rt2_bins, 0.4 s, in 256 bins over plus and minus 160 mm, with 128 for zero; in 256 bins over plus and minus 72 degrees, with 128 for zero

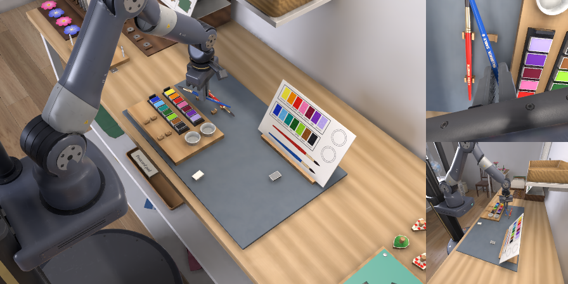R 535 99 67, 1 0 -100, -92 -40 -1, 8. Base. Camera -35 -754 1056, 37 53 -76, 81 -59 -1

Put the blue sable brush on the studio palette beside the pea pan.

0 94 128 138 128 128 192 243 128 128 128
